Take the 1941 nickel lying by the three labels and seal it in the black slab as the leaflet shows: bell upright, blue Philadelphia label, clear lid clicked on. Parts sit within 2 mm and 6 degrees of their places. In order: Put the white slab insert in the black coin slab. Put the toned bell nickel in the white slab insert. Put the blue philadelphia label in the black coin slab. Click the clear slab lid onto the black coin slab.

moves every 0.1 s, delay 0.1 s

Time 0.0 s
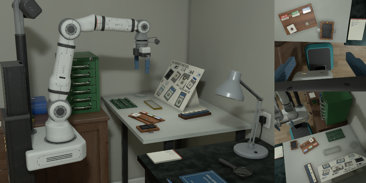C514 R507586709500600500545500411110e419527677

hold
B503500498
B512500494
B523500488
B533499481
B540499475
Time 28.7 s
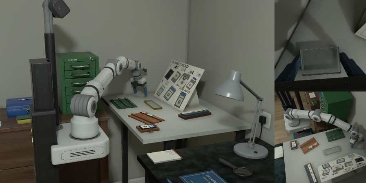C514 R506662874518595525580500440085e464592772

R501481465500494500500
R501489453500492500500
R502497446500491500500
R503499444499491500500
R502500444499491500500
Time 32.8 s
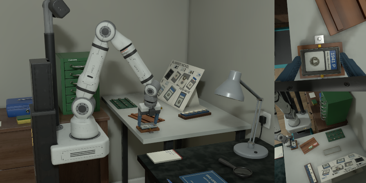C514 R514660703489595529594500535085e462531684

R500502500
R500500500
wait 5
R500501500
R500502500
R500504500
R500505500
R500506500
R500506500
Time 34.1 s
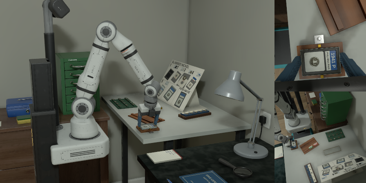C514 R514660703489595529594500535085e463531684

hold
hold
R500503500
R500500500500500500513
hold
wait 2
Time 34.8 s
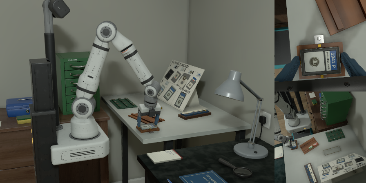C514 R514660703489595529594500535095e463531684

R500498501
R500493500
R500487500
R500478500
R500471500
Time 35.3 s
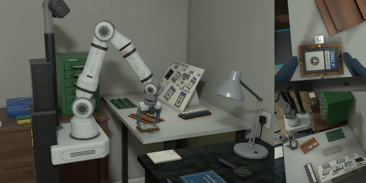C514 R514656703489595529594500535098e460530684

R500467500
R499468500
R500475500
R500484500
R500493500
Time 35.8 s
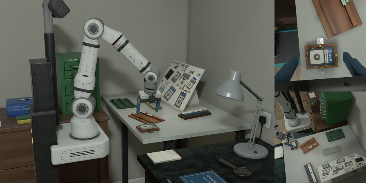C514 R514641703490595529594500535098e448527684

hold
R500500500
hold
hold
hold
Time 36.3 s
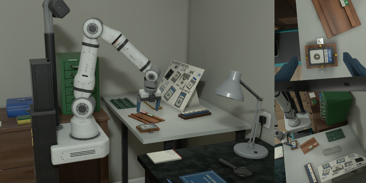C514 R514640703489595529594500535098e447527684

hold
hold
hold
hold
hold
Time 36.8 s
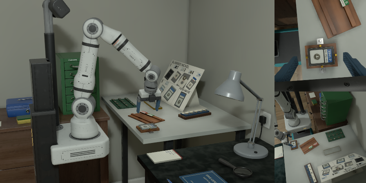C514 R514640703489595529594500535098e447527684

done
